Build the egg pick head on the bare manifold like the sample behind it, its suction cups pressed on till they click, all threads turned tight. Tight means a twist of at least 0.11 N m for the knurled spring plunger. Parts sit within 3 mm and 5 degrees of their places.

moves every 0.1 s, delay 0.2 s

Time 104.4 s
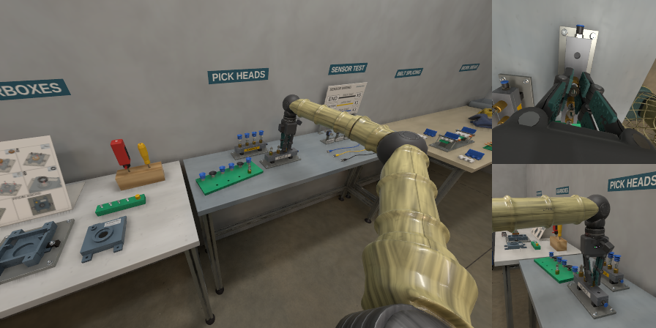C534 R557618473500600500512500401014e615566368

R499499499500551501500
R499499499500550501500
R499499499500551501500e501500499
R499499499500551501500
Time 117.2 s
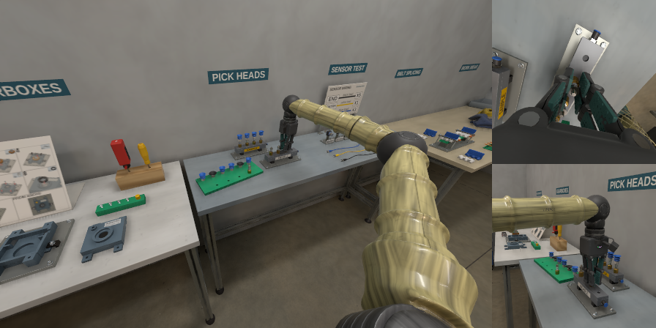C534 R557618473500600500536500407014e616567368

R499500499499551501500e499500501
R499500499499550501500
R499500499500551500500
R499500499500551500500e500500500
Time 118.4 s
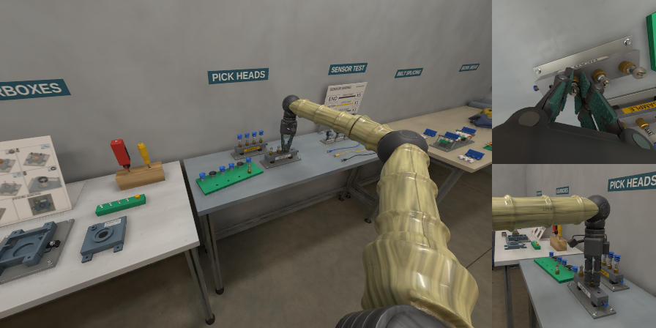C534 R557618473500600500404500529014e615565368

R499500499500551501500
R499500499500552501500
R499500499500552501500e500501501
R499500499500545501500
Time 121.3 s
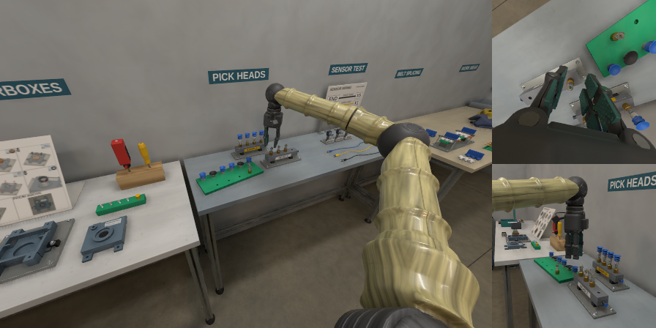C534 R532603455500600501403500524034e614560368

R461515472500455500500e491504506
R463516473500457500500e491505506
R470517478500463500500e491506506
R479517485499471500500
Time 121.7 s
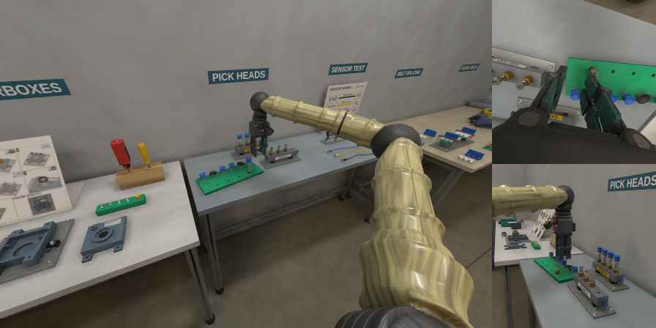C534 R515610444501600501410501457034e611561370

R488513491499483501500
R494510495500494501500
R498506498
R499502499500500500500
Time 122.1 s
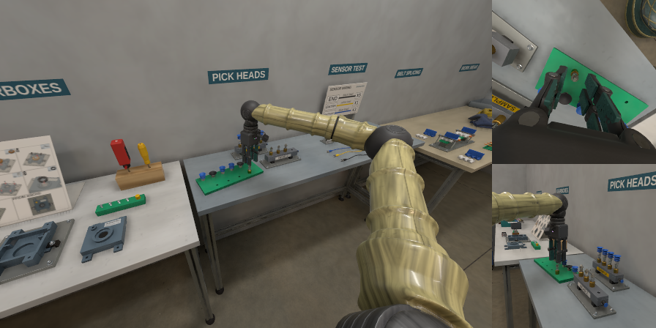C534 R507617438500600500431500427034e607563372

hold
hold
R500500500
hold
hold
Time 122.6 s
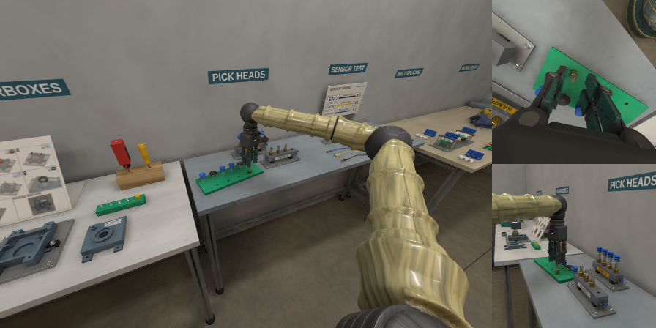C534 R507618438500600500431500427034e607564372

hold
R500505499
R500512500
R500519500
R500522500
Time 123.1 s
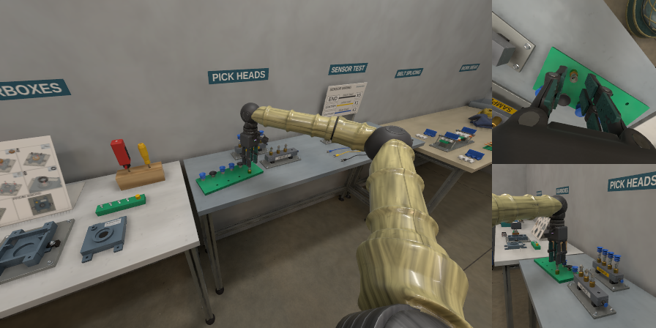C534 R507619438500600500431500427034e607564373

R500519500
R499515499e500508501
R499509499
R500505500
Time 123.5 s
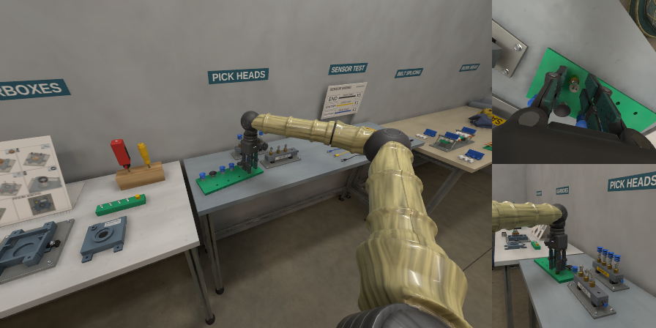C534 R507627438500600500431500427034e607566373

R500501500
hold
R499499499500500500466
hold
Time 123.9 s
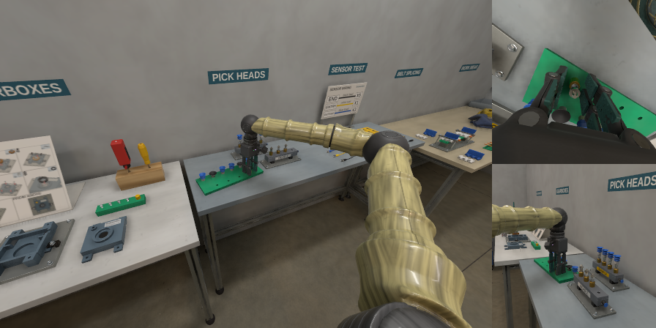C534 R507630438500600500431500427034e608568373

hold
hold
hold
hold
hold
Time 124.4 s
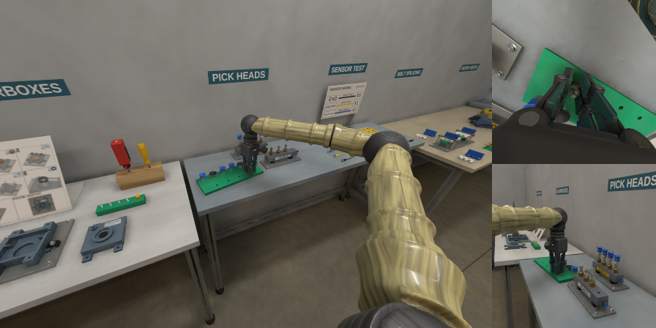C534 R507630438500600500431500427014e608568373

hold
R500488500500492500500
R501475501500482500500
R507463504500474500500
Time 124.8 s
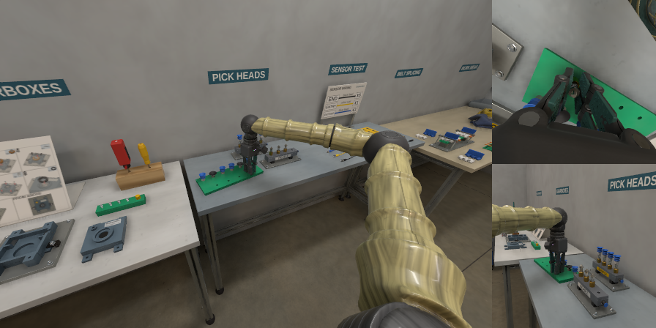C534 R507630438500600500432500426014e608568373

R514457509500468500500e505491496
R523460514500466500500e506494496
R530467519501465499500e509494494
R534473522501465499500e509495494
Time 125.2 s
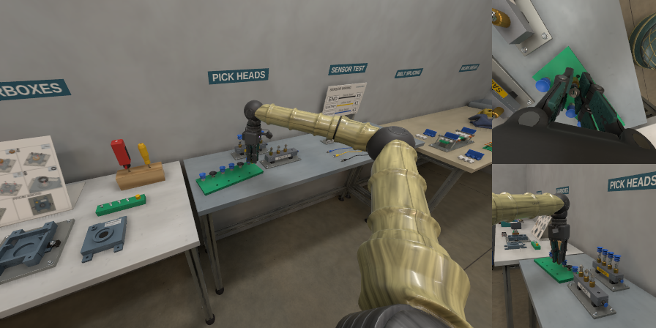C534 R511614441499600500468500405014e609564372

R536477524501464499500e508498495
R537483525500464499500
R539488526500465499500
R541492527501465500500
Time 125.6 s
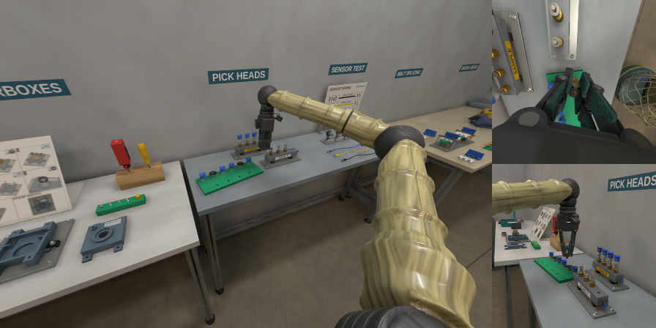C534 R529602452500600499528500404014e613562369

R541495527501464500500e506502496
R540499526501464499500e503505499
R540504527501464499500
R539508527501465500500
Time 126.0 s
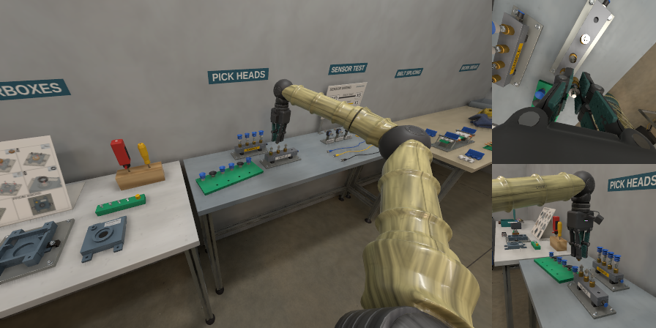C534 R547600464500600499573500432014e615562368

R538512525501466499500
R531514520501470499500
R523516515501476499500e499508502
R513514509501483499500
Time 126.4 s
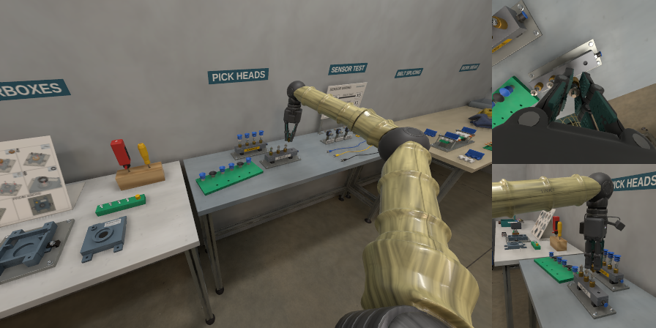C534 R563605475500600499597500475014e615563368

R504510503501490500500
R500505500501495500500
hold
R497499498500499500500
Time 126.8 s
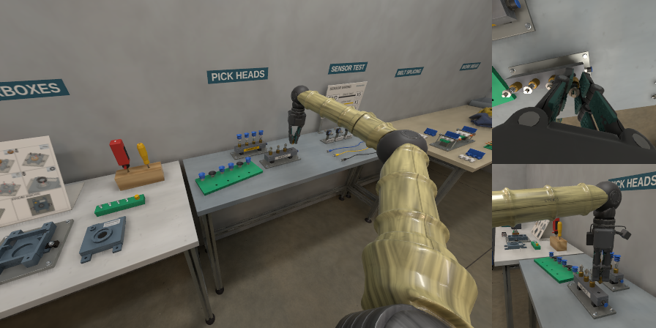C534 R567610477500600500600500492014e614565367

R497498498
hold
hold
hold
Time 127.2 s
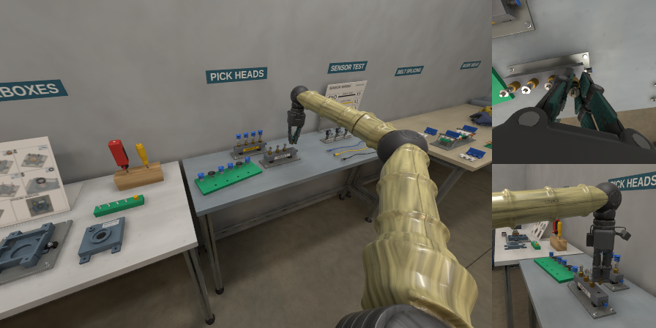C534 R565610476500600500600500494014e613565367

hold
hold
hold
hold
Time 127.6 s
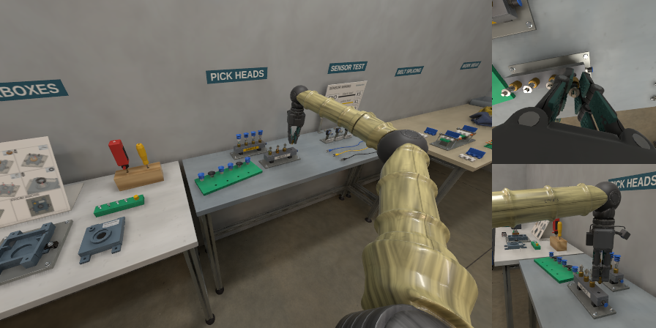C534 R565610476500600500600500494014e613565367

hold
R501502500
R502502501
hold
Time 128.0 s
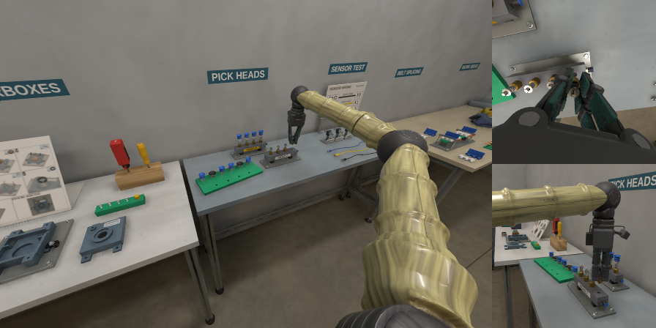C534 R567610477500600500600500494014e615565368

hold
R501500500
hold
hold
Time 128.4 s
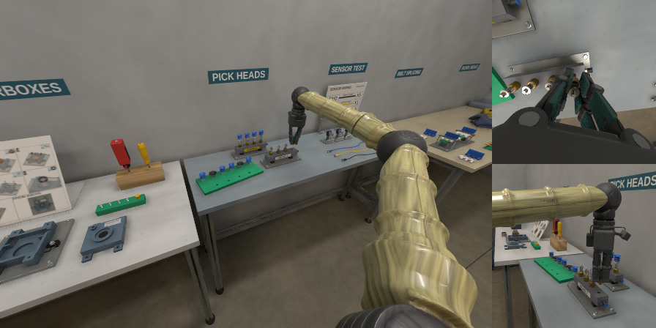C534 R568610478500600500600500494014e615565368

hold
hold
hold
hold
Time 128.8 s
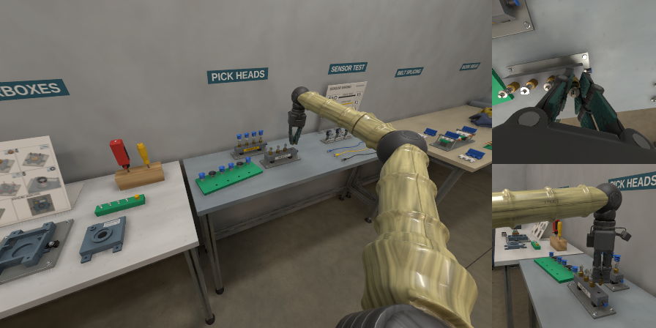C534 R567611477500600500600500494014e614565367

hold
R497498498
R497497497
hold
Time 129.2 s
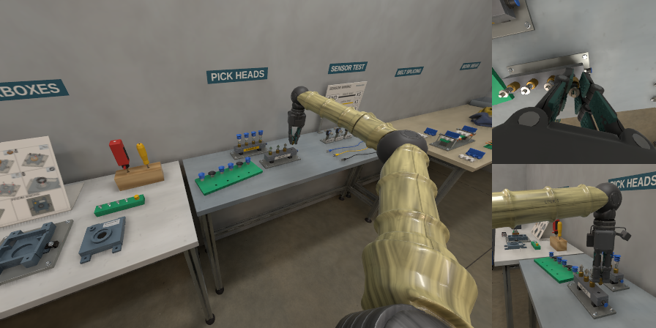C534 R566610477500600500600500494014e614565367

hold
hold
R499500499
R499503499500498500500
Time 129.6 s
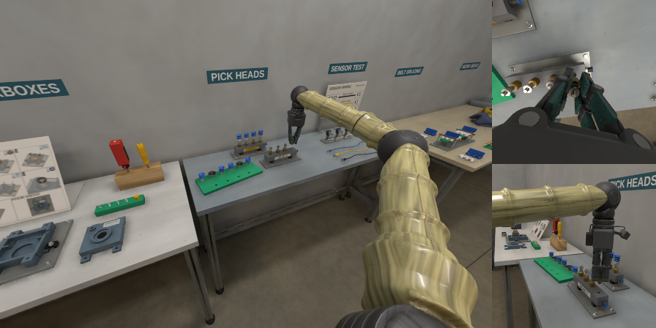C534 R566610477500600500600500494014e614565367

R499507499500497500500
R500511499500496500500
R500513499501496500500
R500511499
